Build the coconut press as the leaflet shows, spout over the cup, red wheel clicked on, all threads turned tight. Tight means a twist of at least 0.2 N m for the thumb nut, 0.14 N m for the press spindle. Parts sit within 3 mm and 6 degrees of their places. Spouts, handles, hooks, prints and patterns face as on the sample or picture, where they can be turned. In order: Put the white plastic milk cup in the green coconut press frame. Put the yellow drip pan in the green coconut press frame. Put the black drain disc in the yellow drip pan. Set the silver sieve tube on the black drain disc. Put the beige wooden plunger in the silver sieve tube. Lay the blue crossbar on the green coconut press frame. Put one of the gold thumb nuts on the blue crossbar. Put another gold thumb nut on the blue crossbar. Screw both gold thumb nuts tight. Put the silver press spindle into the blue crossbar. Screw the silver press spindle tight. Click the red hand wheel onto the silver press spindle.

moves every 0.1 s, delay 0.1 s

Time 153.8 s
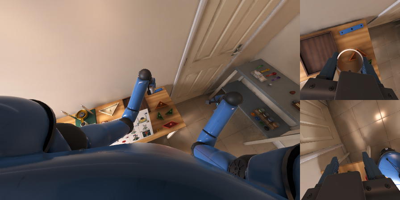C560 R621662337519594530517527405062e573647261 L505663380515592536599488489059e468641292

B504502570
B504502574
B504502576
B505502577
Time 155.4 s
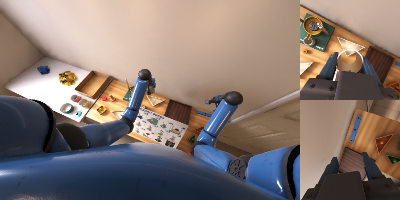C560 R621662337519594530517526405062e573647260 L505663380515592536599488489059e469641292

hold
hold
hold
hold
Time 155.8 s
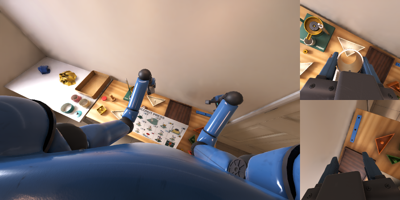C560 R621662337519594530517527405062e572647261 L505663381515592536599488489059e468641292

hold
R500504500e500504500 L500504500e500504500
R500511500e500512500 L500511499e500512500
R500519499e500519500 L500518499e500519500
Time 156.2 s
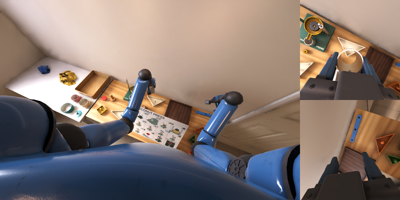C560 R621662337519594530517527405062e573647261 L505663381515592536599488489059e468641292

R500524500e499522499 L500523500e500522499
R500526500e499522498 L500526500e499522499
R500524500e499521499 L500523500e500521499
R500519500e500520500 L500519500e500520500
